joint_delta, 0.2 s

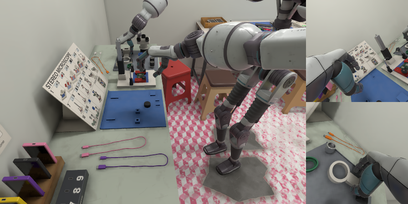R joints 97 72 -120 91 39 -39 68, 657 -617 852, -5 -17 -98, 96 -29 0, 46, tips 21 25 153, 34 91 155, 9 91 155. L joints 99 41 -111 120 8 -48 91, 658 -26 1026, 36 -21 -91, -79 45 -42, 47, tips 21 -24 153, 34 -92 155, 9 -92 154. Torso joints 546. Base. Camera 882 694 1478, -24 -72 -65, -95 32 -1

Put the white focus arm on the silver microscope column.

R476489505486480512524499t500500500i500500500m500500500 L500500500500500500500500t500500500i500499500 B500500500
